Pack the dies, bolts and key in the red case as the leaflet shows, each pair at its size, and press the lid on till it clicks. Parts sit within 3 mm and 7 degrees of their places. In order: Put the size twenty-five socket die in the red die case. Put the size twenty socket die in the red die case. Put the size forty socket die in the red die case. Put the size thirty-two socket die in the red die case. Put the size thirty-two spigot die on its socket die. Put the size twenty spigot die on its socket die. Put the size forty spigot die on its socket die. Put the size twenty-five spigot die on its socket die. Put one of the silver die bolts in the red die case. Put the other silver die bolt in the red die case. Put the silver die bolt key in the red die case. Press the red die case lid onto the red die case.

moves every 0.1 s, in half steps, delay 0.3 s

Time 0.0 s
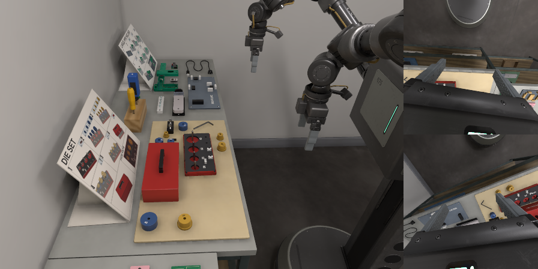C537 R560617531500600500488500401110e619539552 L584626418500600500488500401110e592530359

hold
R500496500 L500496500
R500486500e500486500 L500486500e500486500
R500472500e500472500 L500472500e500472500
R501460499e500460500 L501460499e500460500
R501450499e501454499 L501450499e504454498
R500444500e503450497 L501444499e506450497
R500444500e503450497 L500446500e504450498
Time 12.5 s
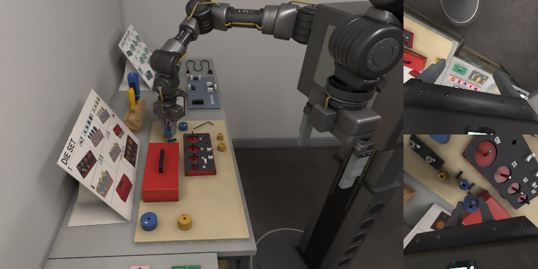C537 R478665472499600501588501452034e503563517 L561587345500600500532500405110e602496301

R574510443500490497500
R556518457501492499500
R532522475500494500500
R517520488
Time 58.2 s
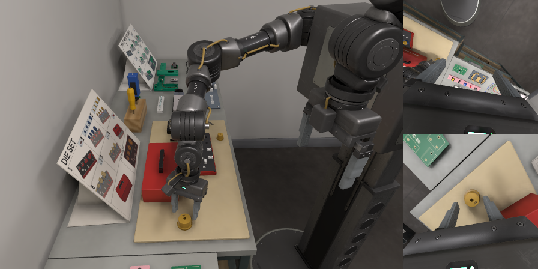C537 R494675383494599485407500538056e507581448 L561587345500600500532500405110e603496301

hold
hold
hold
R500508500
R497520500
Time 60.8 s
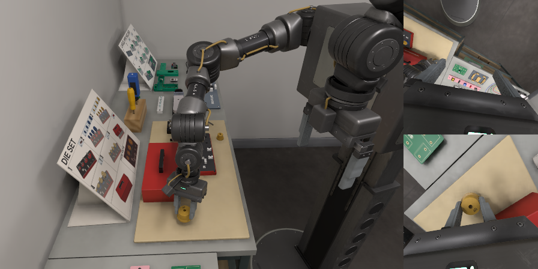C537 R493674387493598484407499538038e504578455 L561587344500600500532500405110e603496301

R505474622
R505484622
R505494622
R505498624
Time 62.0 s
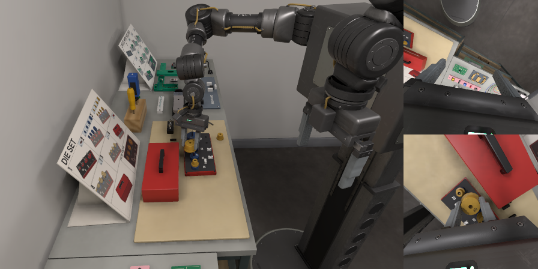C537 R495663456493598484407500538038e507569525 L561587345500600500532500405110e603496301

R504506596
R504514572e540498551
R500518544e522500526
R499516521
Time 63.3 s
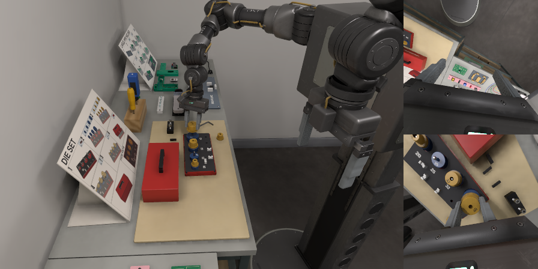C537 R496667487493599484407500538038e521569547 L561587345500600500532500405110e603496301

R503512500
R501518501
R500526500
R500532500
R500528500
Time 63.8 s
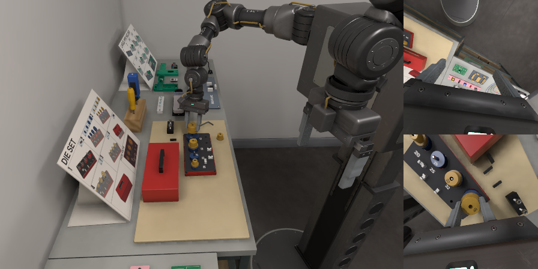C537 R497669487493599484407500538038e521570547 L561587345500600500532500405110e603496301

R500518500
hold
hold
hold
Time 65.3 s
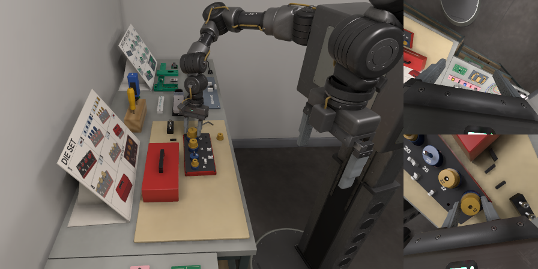C537 R496675487494599484407500538047e520573546 L561587345500600500532500405110e603496301

R554466515508514497500
R584486524511518494500
R602508529514522491500e507502510
R605522531514524491500e504510504
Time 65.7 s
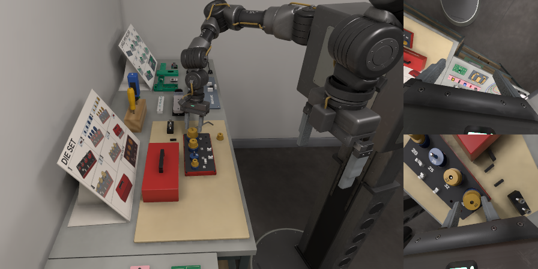C537 R499668488494599486409500541047e522569549 L561587345500600500532500405110e603496301

R590530526512520492493e500518500
R572536520510516493500e497522494
R549536512507512495500
R524528506506508497500
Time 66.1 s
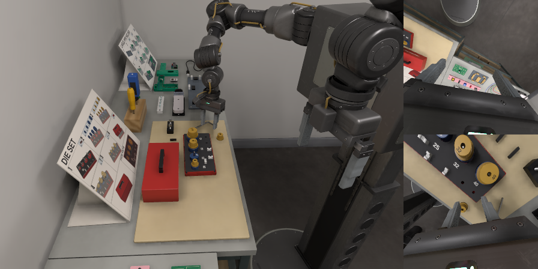C537 R518670493497600495416500554047e524571550 L561587345500600500532500405110e603496301

R511518502
R503508500501502499500
hold
hold
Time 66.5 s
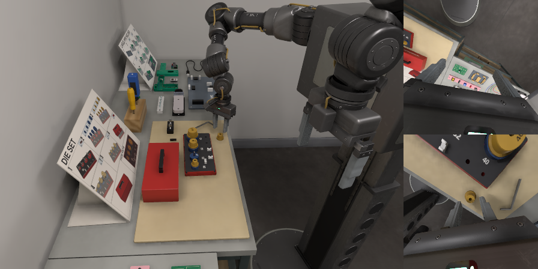C537 R527676496500600500420500560040e523575548 L561587345500600500532500405110e603496301

hold
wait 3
R500514500
R499530501
R499540501
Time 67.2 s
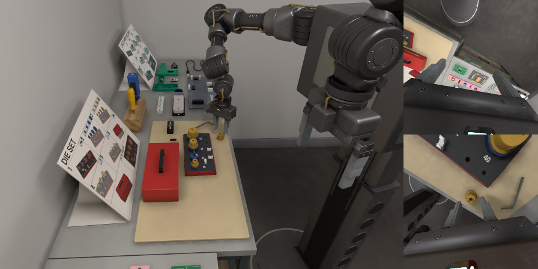C537 R527676496500600500420500560040e523575548 L561587345500600500532500405110e603496301

R500536500
R500526500
R500516500
hold
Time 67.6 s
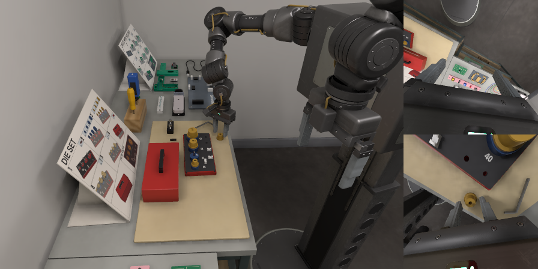C537 R527683496500600500420500560040e522579547 L561587345500600500532500405110e603496301

hold
hold
R500500500500500500460
hold
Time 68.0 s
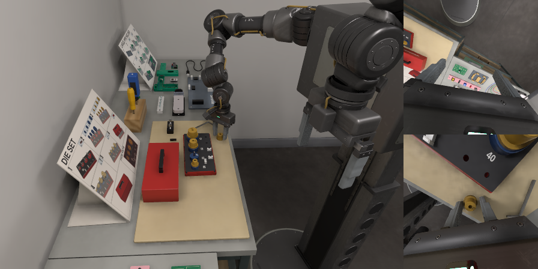C537 R527685496500600500420500560040e522580546 L561587345500600500532500405110e603496301

hold
hold
hold
hold
R501492499
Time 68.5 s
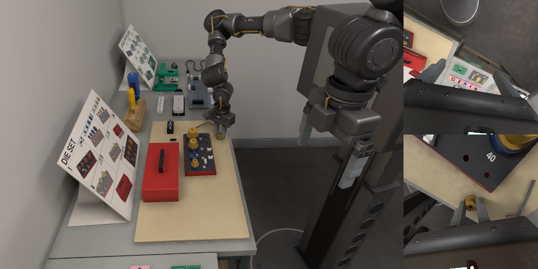C537 R527685496500600500420500560023e522580546 L561587345500600500532500405110e603496301

R501480499
R495464493
R488448483
R476440464
R462440443500500500500e456466454
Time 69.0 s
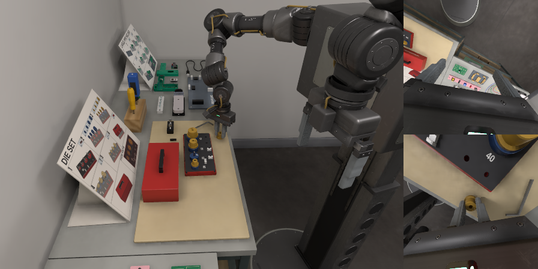C537 R527682495500600500420500560023e522578547 L561587345500600500532500405110e603496301

R450448427e444464434
R442458419
R440468415
R441476413
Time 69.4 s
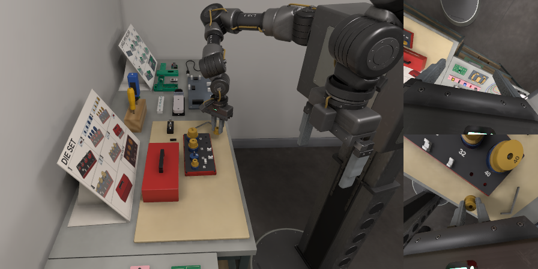C537 R520670486500600500420500560023e515572539 L561587345500600500532500405110e603496301

R441486413
R442494416
R448504424
R458514439
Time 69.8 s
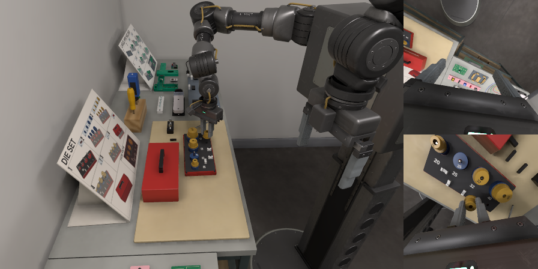C537 R509665469500600500420500561023e506569523 L561587345500600500532500405110e603496301

R472520460
R485520478
R495514493
hold
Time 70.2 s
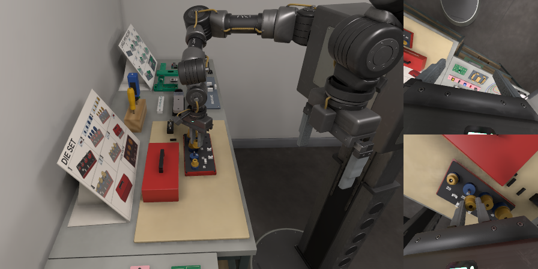C537 R500668457500600500420500561023e501570510 L561587344500600500532500405110e603496301

hold
R500500500
hold
hold
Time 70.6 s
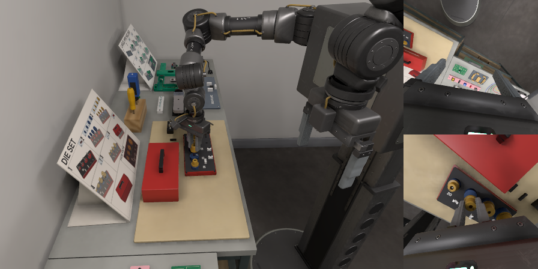C537 R499669456500600500420500561023e501572509 L561587345500600500532500405110e603496301

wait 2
R499502499
R497506497
R497512497
R499516499
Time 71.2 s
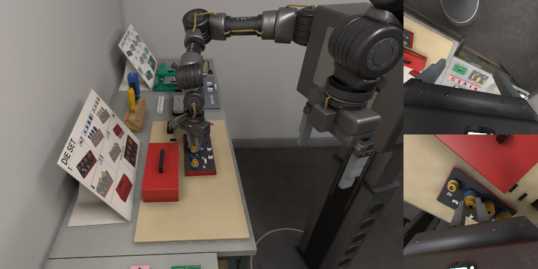C537 R499670456500600500420500561023e501572509 L561587345500600500532500405110e603496301

R500524500e500512494
R501528501e500512492
R500524500
R500514500
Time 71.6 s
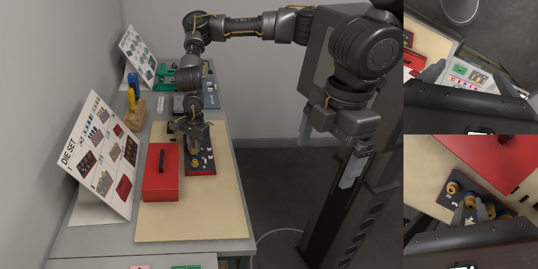C537 R499673455500600500420500560023e501574508 L561587345500600500532500405110e603496301

R500506500
hold
hold
R500502500500500500510
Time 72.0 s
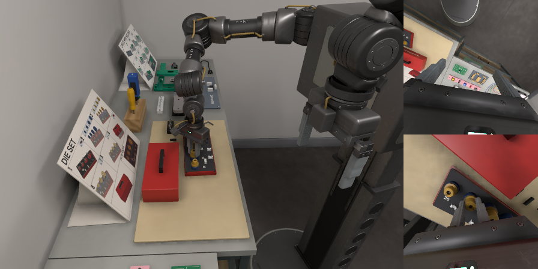C537 R499676455500600500420500560023e501575507 L561587345500600500532500405110e603496301

R500502500500500500509
hold
hold
hold
hold
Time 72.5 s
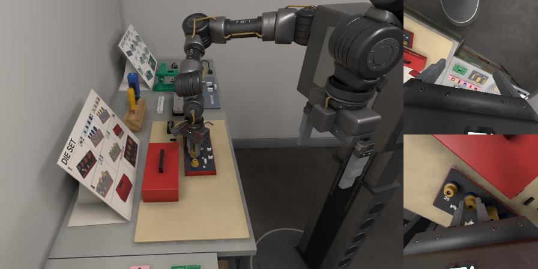C537 R499676455500600500420500560031e501575507 L561587345500600500532500405110e603496301

R500492500
R500478500
R495462509
R487452529
R475456556
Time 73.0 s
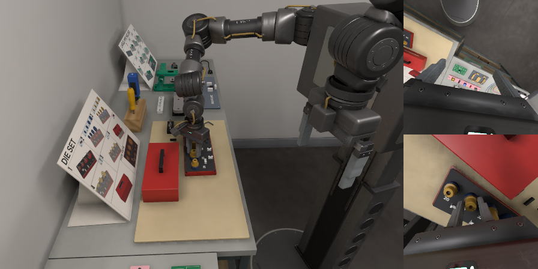C537 R499676455500600500420500560032e501574508 L561587345500600500532500405110e603496301

R464468583
R454482602
R449492611
R450500609500500500497
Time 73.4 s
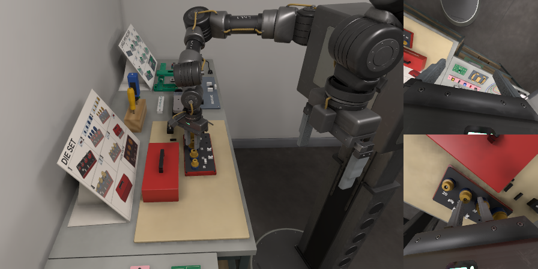C537 R496667462500600500420500560032e503568517 L561587344500600500532500405110e603496301

R450500609e534490564
R452500608e532486554
R449500608
R452506605
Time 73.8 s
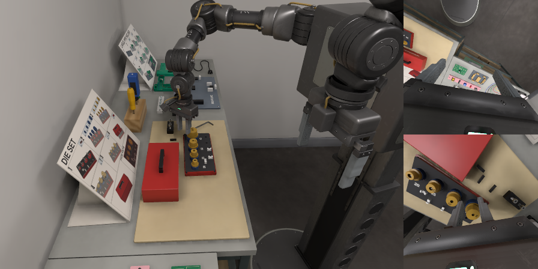C537 R486666483500600500420500560030e510566532 L561587345500600500532500405110e603496301

R454516602
R460522591
R467528573
R476528546
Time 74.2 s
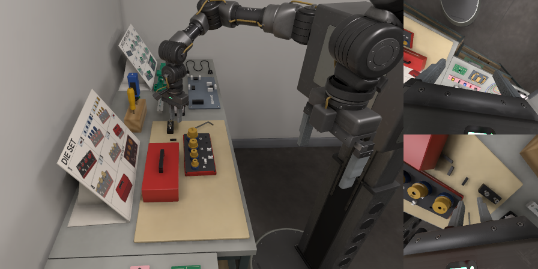C537 R476667504500600500420500560029e515566540 L561587345500600500532500405110e603496301

R488526525
R495518509
hold
hold
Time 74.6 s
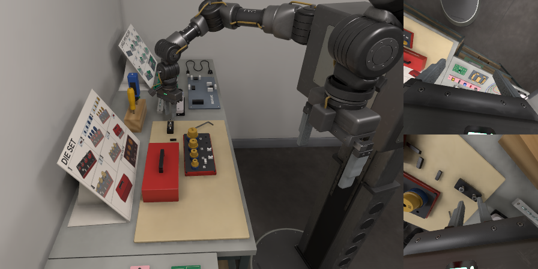C537 R470672517500600500420501561029e516569540 L561587345500600500532500405110e603496301

hold
hold
hold
hold
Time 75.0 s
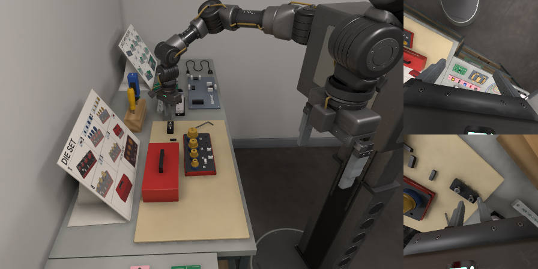C537 R470674518500600500420500561029e516569540 L561587345500600500532500405110e603496301

hold
R500512500
R500526500
R500534500
R500532500
R500524500
R501514501
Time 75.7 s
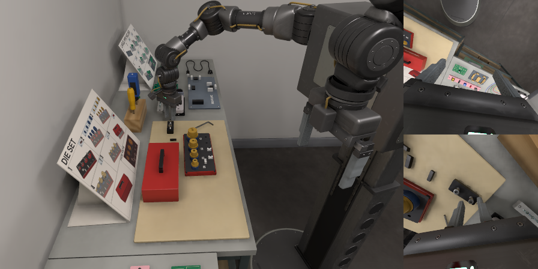C537 R470678518500600500420500561029e515572539 L561587345500600500532500405110e603496301

hold
R500500500
R500500500500500500471
hold
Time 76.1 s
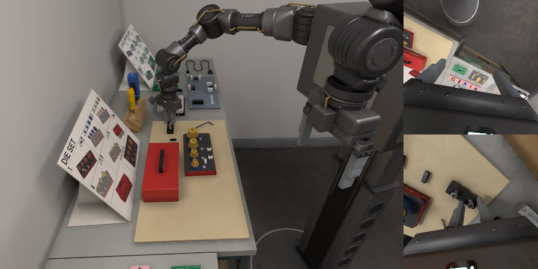C537 R470681518500600500420500561029e515574538 L561587345500600500532500405110e603496301

hold
hold
hold
hold
R500498500
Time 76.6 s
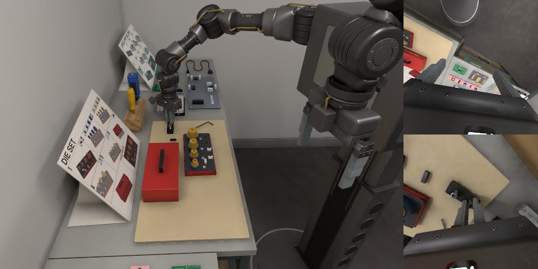C537 R470681518500600500420500561011e515574538 L561587345500600500532500405110e603496301

R500484500
R501468499
R508446494
R519432488
R543426471
